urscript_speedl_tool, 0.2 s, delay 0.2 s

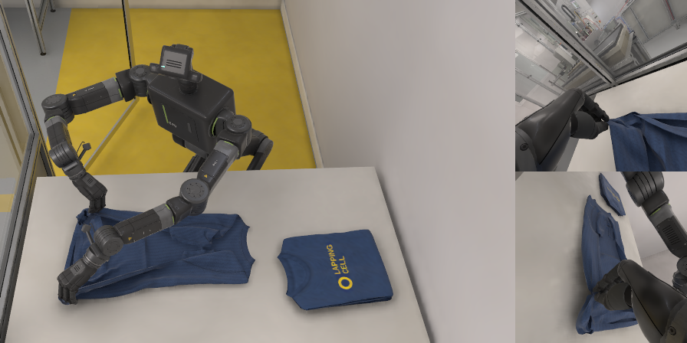R -439 1578 1156, -7 98 -17, 93 0 -37, 0, tips 13 41 125, 22 51 126, 3 51 126, -13 47 121, -27 49 109. L -455 1573 811, -16 95 -26, 76 29 58, 0, tips 13 -39 125, 22 -51 126, 4 -51 126, -13 -47 122, -28 -49 109. Base. Camera 2465, 6 76 65, 100 -8 0

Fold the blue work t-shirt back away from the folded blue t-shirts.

speedl(in_tool([-0.014, -0.003, -0.038, 0.04, 0.08, 0.23]), a=5) # right
rq_move(255) # right
set_thumb([0.000, 0.000, 0.000]) # right
set_index([0.000, 0.000, 0.000]) # right
set_middle([0.000, 0.000, 0.000]) # right
set_ring([0.000, 0.000, 0.000]) # right
set_little([0.000, 0.000, 0.000]) # right
speedl(in_tool([0.029, -0.021, -0.034, 0.07, 0.06, -0.19]), a=5) # left
rq_move(255) # left
set_thumb([0.000, 0.000, 0.000]) # left
set_index([0.000, 0.000, 0.000]) # left
set_middle([0.000, 0.000, 0.000]) # left
set_ring([0.000, 0.000, 0.000]) # left
set_little([0.000, 0.000, 0.000]) # left
set_base([0.000, 0.000, 0.00])
